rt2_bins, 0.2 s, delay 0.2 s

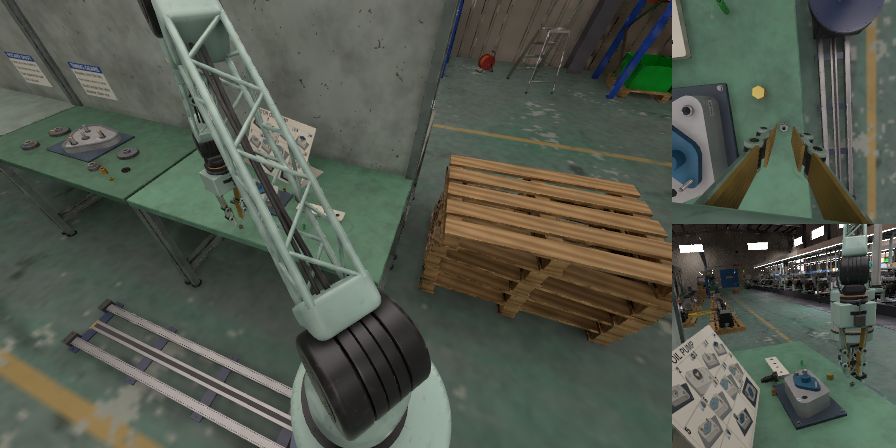R 699 -458 68, 0 0 -100, 22 98 0, 31. Base. Camera 11 135 859, 27 -64 -72, -92 -38 0

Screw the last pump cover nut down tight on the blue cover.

0 128 128 117 128 128 125 210 128 128 128
